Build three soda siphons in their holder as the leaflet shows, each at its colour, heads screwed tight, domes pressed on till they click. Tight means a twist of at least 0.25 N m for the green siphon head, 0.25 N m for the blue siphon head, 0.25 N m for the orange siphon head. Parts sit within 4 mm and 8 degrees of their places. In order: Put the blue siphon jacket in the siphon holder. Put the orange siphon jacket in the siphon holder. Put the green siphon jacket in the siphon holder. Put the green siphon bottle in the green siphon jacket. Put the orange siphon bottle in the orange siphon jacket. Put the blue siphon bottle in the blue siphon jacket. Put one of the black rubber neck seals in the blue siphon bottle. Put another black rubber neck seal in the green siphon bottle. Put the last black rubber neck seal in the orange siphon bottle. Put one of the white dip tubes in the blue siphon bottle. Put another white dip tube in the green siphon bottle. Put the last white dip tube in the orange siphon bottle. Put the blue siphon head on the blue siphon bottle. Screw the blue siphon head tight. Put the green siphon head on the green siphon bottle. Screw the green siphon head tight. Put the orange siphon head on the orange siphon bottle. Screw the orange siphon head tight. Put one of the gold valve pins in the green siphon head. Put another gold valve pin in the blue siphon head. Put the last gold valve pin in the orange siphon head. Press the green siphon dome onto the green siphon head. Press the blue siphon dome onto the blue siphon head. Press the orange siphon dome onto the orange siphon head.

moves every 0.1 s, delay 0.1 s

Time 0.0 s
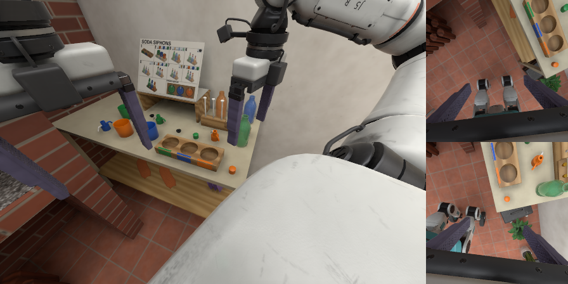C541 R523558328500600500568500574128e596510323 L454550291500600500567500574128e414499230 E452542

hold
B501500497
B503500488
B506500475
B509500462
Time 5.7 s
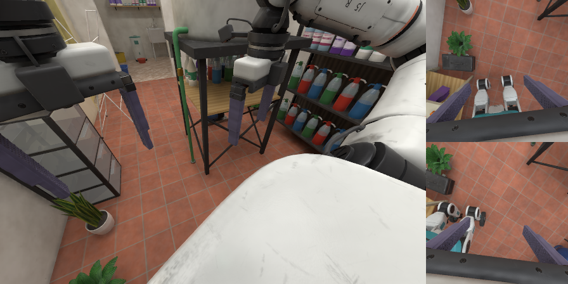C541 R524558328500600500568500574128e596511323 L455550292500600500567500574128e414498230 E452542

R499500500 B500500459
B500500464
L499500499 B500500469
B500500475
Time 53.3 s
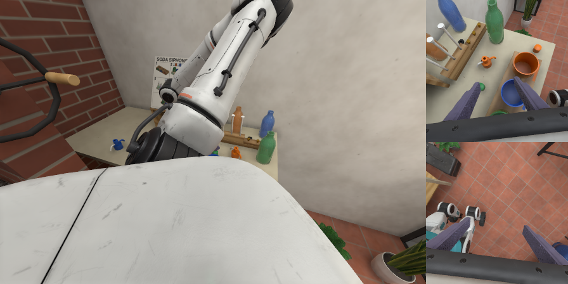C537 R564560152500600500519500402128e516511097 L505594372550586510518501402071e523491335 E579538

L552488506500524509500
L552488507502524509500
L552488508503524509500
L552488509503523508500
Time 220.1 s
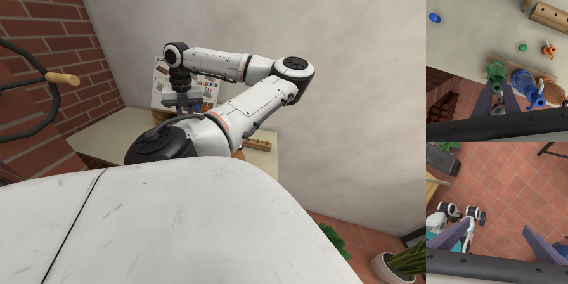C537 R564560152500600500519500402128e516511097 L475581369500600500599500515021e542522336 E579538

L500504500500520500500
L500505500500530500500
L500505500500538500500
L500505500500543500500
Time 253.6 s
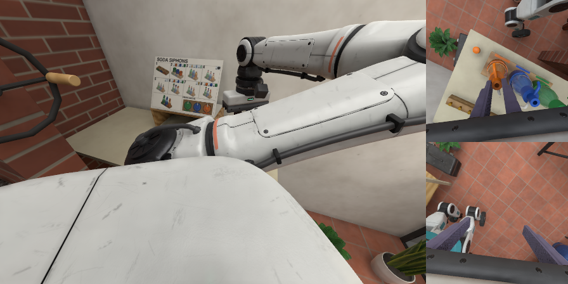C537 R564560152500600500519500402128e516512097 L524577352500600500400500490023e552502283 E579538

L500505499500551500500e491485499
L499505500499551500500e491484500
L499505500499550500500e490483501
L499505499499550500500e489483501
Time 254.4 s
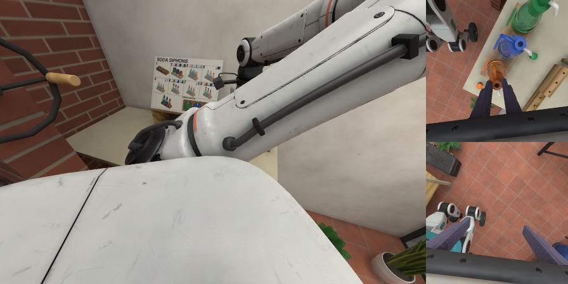C537 R564560152500600500519500402128e516511097 L524577352500600500487500599023e542487283 E579538

L499505499500551500500
L499505500499551500500
L499505500499550500500
L499504500499548500500e472477510
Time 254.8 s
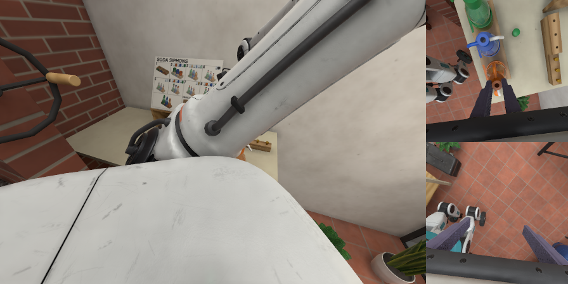C537 R564560152500600500519500402128e516512097 L524578352500600501560500580023e534479284 E579538

L499504499499544500500e468476511
L500503500500535500500e476483509
L500502500500525500500
L500502500499514500500
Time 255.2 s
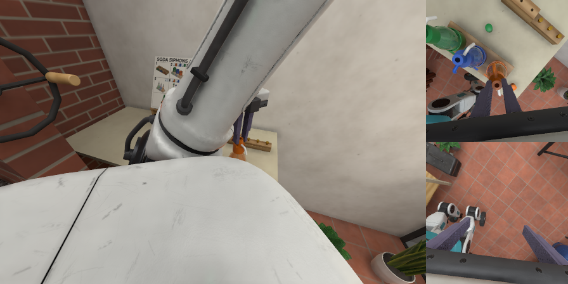C537 R564560152500600500519500402128e516511097 L524577352500600501593500538023e525472287 E579538

hold
L500502500500501500500
hold
L500500500
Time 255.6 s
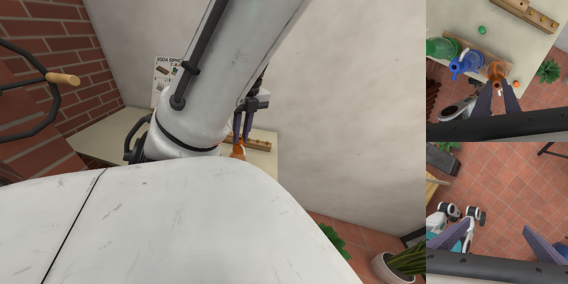C537 R564560152500600500519500402128e516512097 L524578352500600501597500526023e523471287 E579538

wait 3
L500500500500500500514
L500500500500500500513
hold
hold
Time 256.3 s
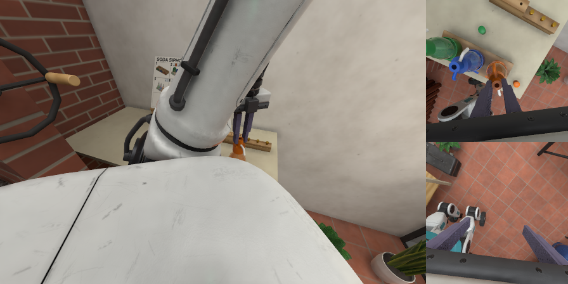C537 R564560152500600500519500402128e516511097 L524578352500600501597500526028e523471287 E579538

L500500500500499500500
L500500500500492500500
L500499500500483500500
L500498500500471500500
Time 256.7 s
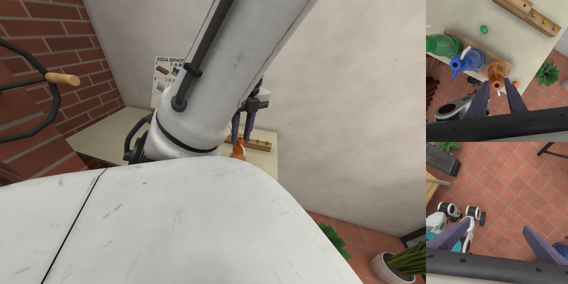C537 R564560152500600500519500402128e516512097 L524577352500600501594500535036e524471287 E579538

L500499500500460500500
L500500500500453500500
L500501500500449500500
L500500500500448500500
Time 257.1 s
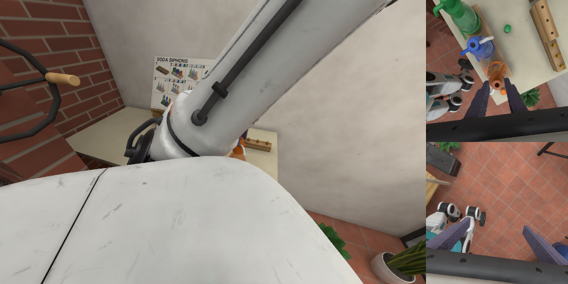C537 R564560152500600500519500402128e516512097 L524577352499600500546500589036e534479283 E579538

L500500500500448500500
L500500500500447500500
L500501500500447500500
L500501500500448500500
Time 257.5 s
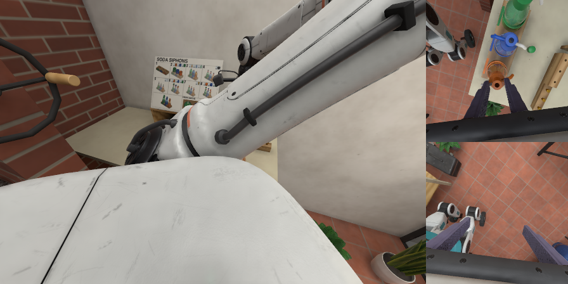C537 R564560152500600500519500402128e516512097 L524577352499600500468500595036e543488282 E579538

L500500500500448500500
L500500500500448500500e511516500
L500500500500447500500
L500500500500447500500
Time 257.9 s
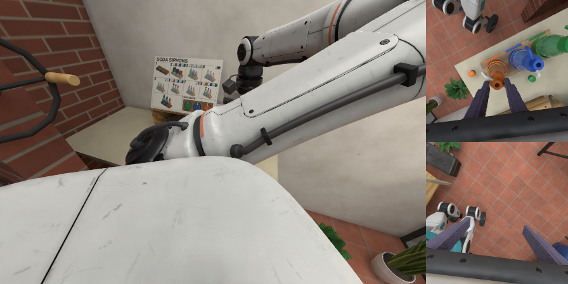C537 R564560152500600500519500402128e516511097 L524577352500600499414500551036e548494282 E579538

L499501500500448500500
L500501500500448500500
L500500500500447500500e508514501
L500500500500447500500
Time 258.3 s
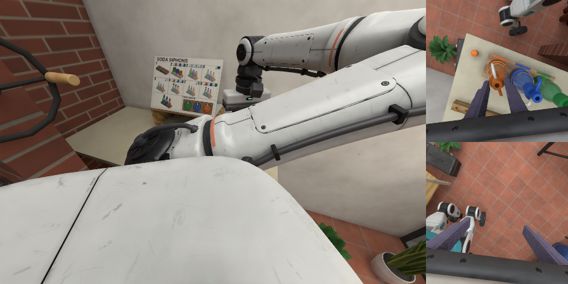C537 R564560152500600500519500402128e516511097 L524577352500600499404500473036e553503283 E579538

L500500500500448500500
L500501500500448500500
L500500500500447500500
L500500500500447500500e505514503
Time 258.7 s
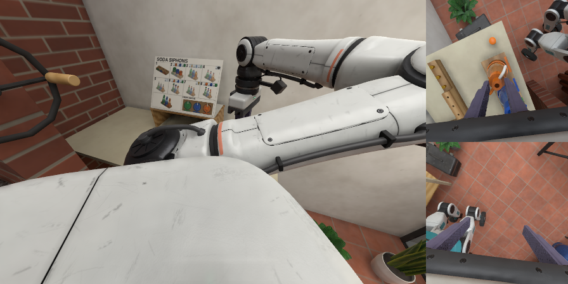C537 R564560152500600500519500402128e516512097 L524577352501600500462500407036e557512284 E579538

L500500500500448500500
L500500500499448500500
L500501500499447500500
L500500500500447500500e503513503
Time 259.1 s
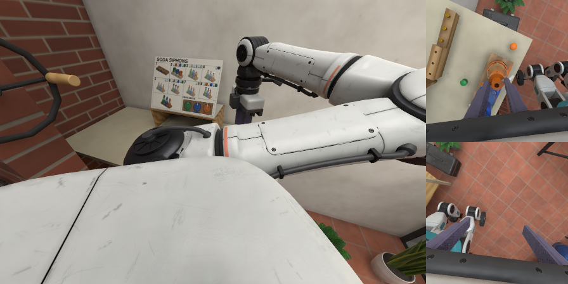C537 R564560152500600500519500402128e516512097 L524577352501600500531500405036e558517285 E579538

L500500500500448500500
L500500500500450500500
L499501501500453500500
L500503500500462500500e501509504
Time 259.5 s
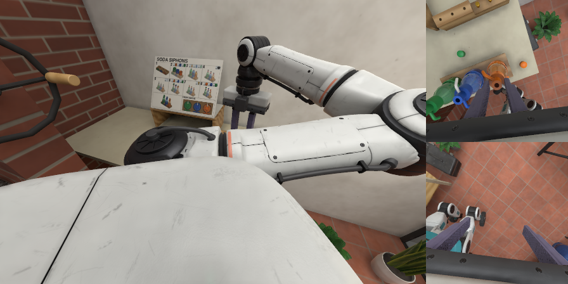C537 R564560152500600500519500402128e516511097 L524577352500600501589500455036e560524287 E579538

L500506500500472500500
L500509499500484500500
L500509500500494500475
L500506500
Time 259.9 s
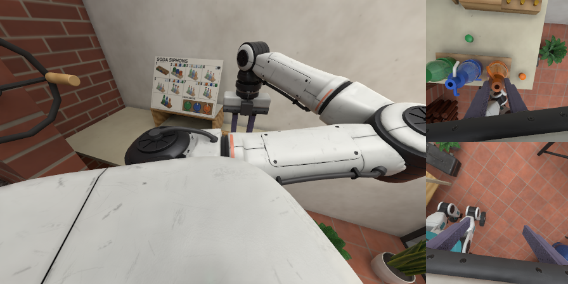C537 R564560152500600500519500402128e516512097 L524580352500600501599500490036e561529288 E579538

hold
hold
hold
hold
L500503500500510499500
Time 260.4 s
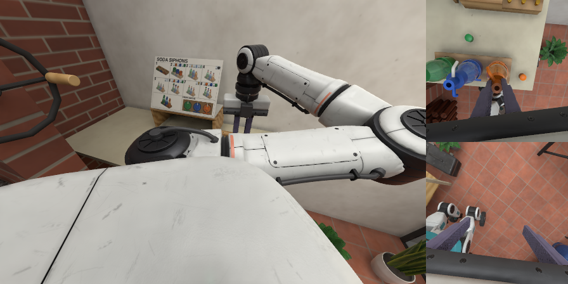C537 R564560152500600500519500402128e516512097 L524581352500600501599500490021e561529288 E579538

L500505500500521500500
L501505500500531500500
L500505500499539500500
L500505500499546500500e498488498
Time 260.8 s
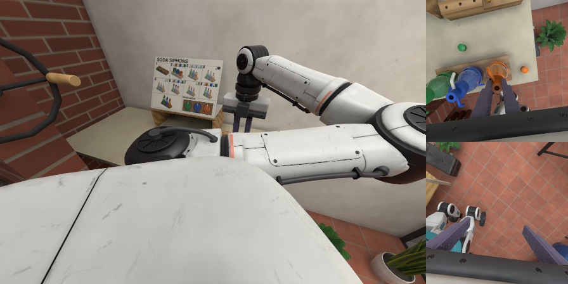C537 R564560152500600500519500402128e516512097 L524581352500600501589500455021e561528287 E579538

L500505500500549500500
L500505500500550500500
L500505500499551500500
L500505500499551500500
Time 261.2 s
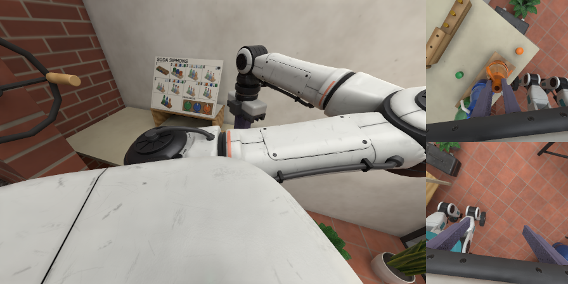C537 R564560152500600500519500402128e516512097 L524581352500600500526500404021e559522286 E579538

L500505500500551500500
L500505500500550500500e497487497
L500505500500550500500e496486497
L500505500500551500500e496488498
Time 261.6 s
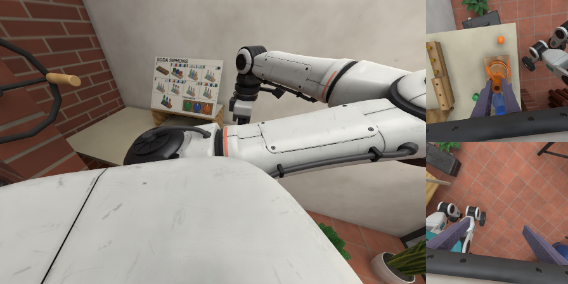C537 R564560152500600500519500402128e516512097 L524581352501600500452500412021e558516285 E579538

L500505500500550500500e496489498
L500505500500543500500e497490498
L499505500500536500500e497491499
L498507501500528501500
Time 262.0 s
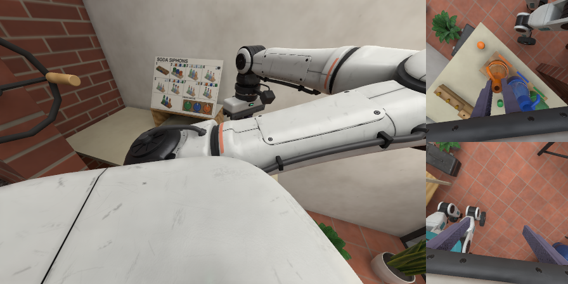C537 R564560152500600500519500402128e516512097 L524581352501600500409501459021e556511285 E579538

L497508501500521501500
L496510502500518500500
L495512502500517501500
L495514502500517501500
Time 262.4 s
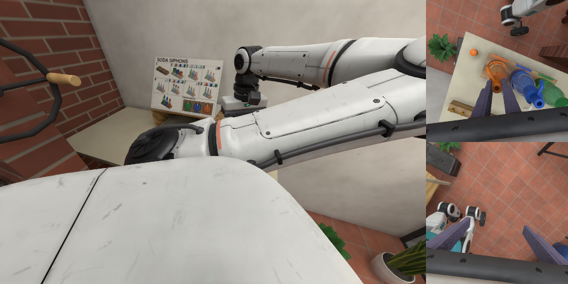C537 R564560152500600500519500402128e516512098 L523582353501600499401501486022e555508286 E579538

L495515503500517501500
L495514503500517501500
L495514503500517501500
L495514502501517501500
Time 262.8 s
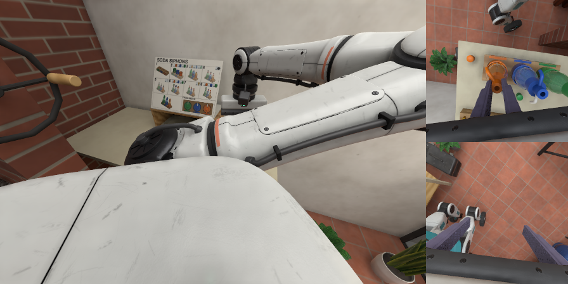C537 R564561152500600500519500402128e516512098 L523582353501600499400501507022e555507287 E579538

L496514502501518502500
L496515503501518502500
L496515503501517502500
L496515503501517502500
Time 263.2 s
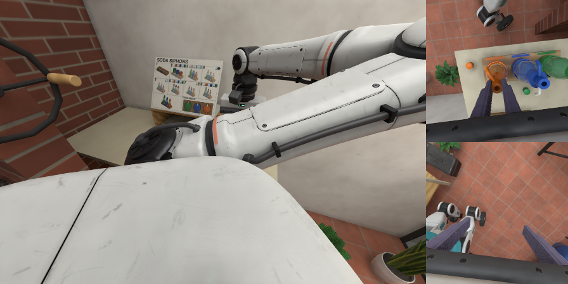C537 R564561152500600500519500402128e516512098 L523582353502600499406502534022e554504287 E579538

L496515503501517502500
L495515504501514502500
L495515503501511502500e500500501
L495515503501508502500
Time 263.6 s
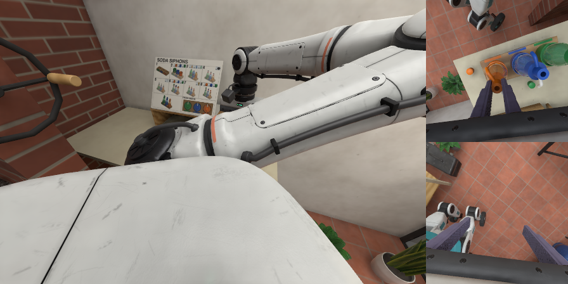C537 R564561152500600500519500402128e516512098 L523582353502600499414502552022e552502287 E579538

hold
hold
L498511502501504502500
L500508500501506502500
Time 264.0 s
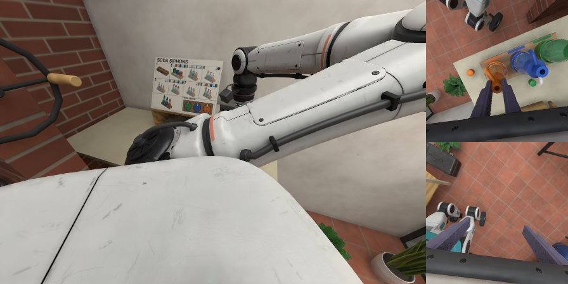C537 R564561152500600500519500402128e516512098 L523582353502600499416502554022e552502287 E579538

L502505499501508502500
L502502499501509502500
L502500500500509501500
L501499500500508500500
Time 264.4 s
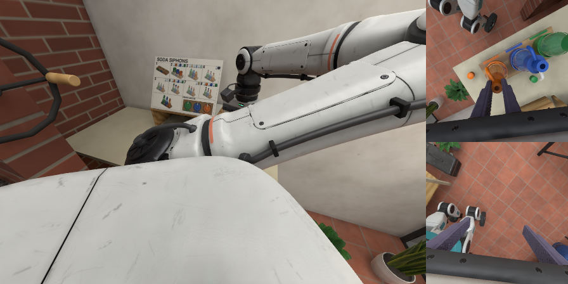C537 R564560152500600500519500402128e516512097 L524582351500600500423500563022e552502283 E579538

L501500500500507500500
L501501500500506500500
hold
hold
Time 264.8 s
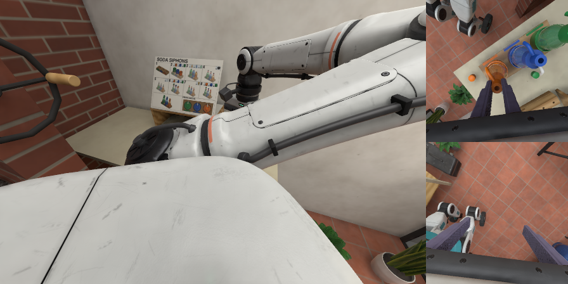C537 R564560152500600500519500402128e516512097 L524582351500600500429500571022e552501283 E579538

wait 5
L500501499500500500515
L500501499500500500512
L500501500
L500501500499500500500
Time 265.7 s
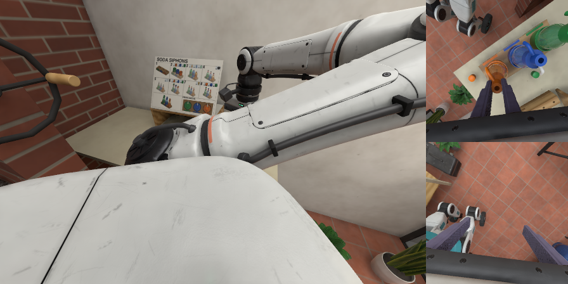C537 R564560152500600500519500402128e516512097 L524582351500600500429499571030e552501282 E579538

L500496500
L500487500
L501477502500498500500
L501471503500494500500
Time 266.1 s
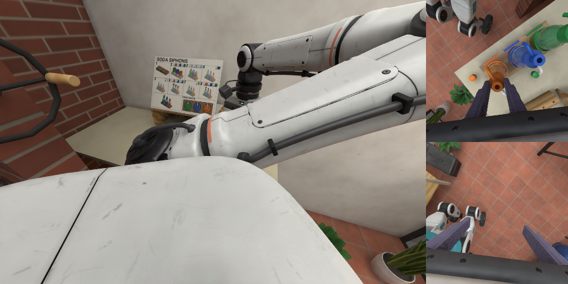C537 R564560152500600500519500402128e516512097 L524578351500600500429500570034e551499282 E579538

L504478509499489501500
L508493518498484501503
L513507529498479501500
L518517539498473501500
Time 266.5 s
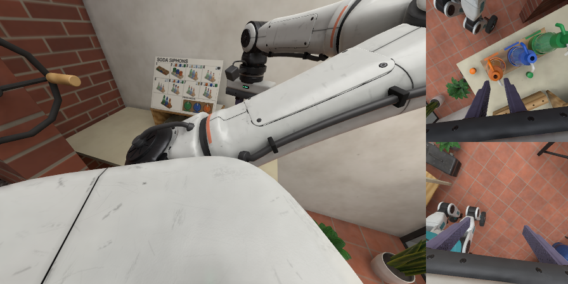C537 R564560152500600500519500402128e516512097 L526570356499600498419500558034e551499286 E579538

L521523545497468501500
L521524547497464501500
L521524547498462500500
L522524546498462499500
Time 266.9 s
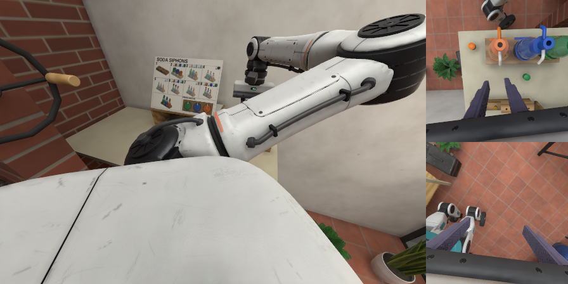C537 R564560152500600500519500402128e516512097 L535579374498600493401499514037e553509306 E579538

L523524547498462498500
L523524548498462498500
L522526545498463497500
L520530540499464497500
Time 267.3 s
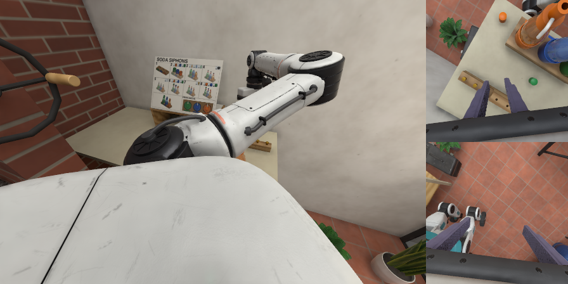C537 R564560152500600500519500402128e516512097 L544589395504599488409499458037e547520328 E579538

L516534532499468497500
L512537522500474497500
L508534513500480497500
L505526506500487498500
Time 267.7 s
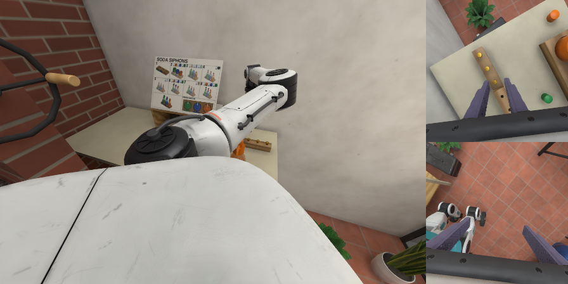C537 R564560152500600500519500402128e516512097 L551604408512599489439499421037e539530341 E579538

L502515503501493499500
L501506501
hold
hold
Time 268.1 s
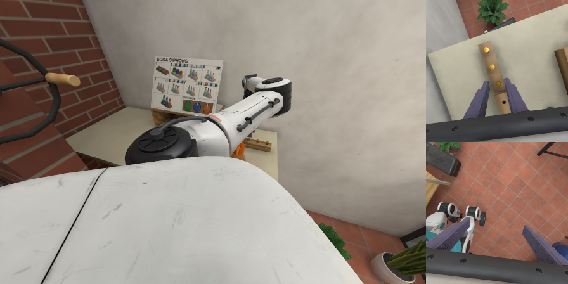C537 R564560152500600500519500402128e516512097 L552612410515598491450500413037e539534342 E579538

hold
hold
hold
L499499500
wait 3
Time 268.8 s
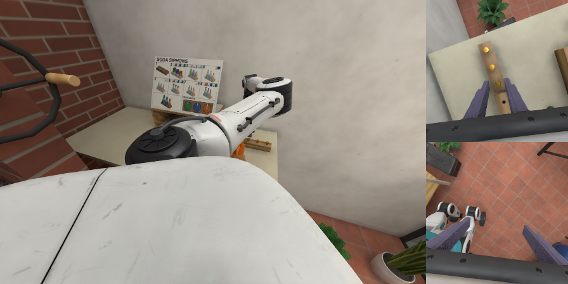C537 R564560152500600500519500402128e516512097 L552611410515598491450500413037e539534342 E579538

L501510500
L501519499
L500522500
L500518500
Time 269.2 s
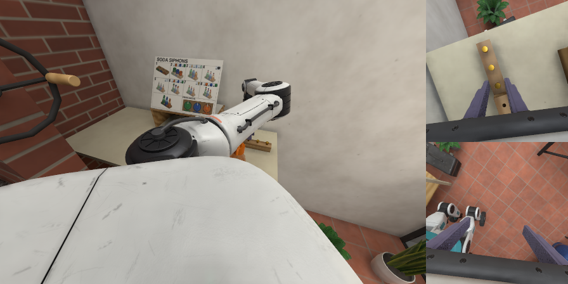C537 R564560152500600500519500402128e516512097 L552617410515598491450500413037e539536342 E579538

L500510500
L500503500
hold
L500500500500500500470
hold
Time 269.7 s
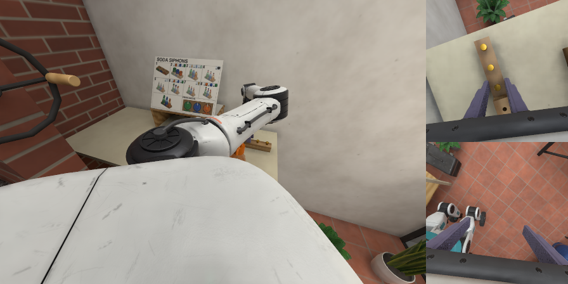C537 R564560152500600500519500402128e516512097 L552621410515598491450500413037e539539342 E579538

hold
hold
hold
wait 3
L500489500
